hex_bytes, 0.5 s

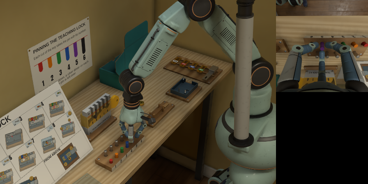R -22 1053 1213, 0 100 0, -90 0 -43, 21, tips 0 -19 147, 16 9 146, -16 9 147. Base. Camera 1101, 0 57 82, 100 0 0

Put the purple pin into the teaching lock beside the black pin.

7F180080E8008007F2FFF8008757E17857B37D687B7B87D6800800800
